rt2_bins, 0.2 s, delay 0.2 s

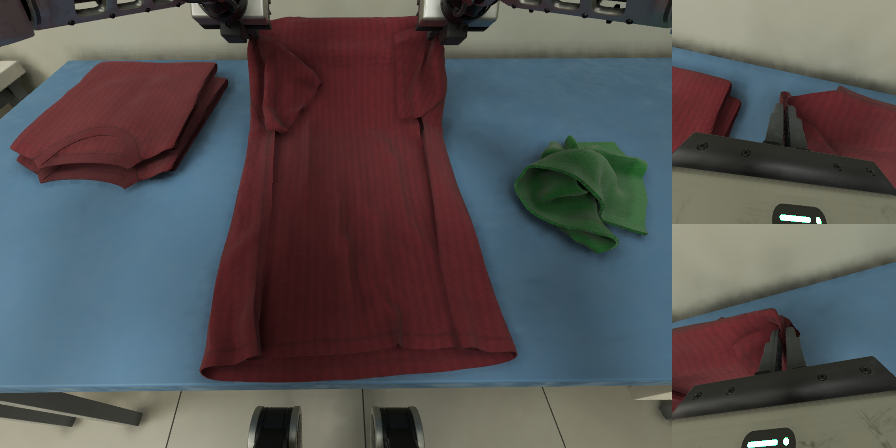R 737 -184 934, 79 -1 -62, -2 -100 0, 8. L 744 160 934, 79 -2 -62, -2 -100 0, 4. Base. Head 0 52. Camera 115 0 1157, 62 0 -79, 0 -100 0

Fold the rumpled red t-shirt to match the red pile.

0 128 130 129 129 128 130 244 128 125 129 126 128 127 255 128 128 128 128 128
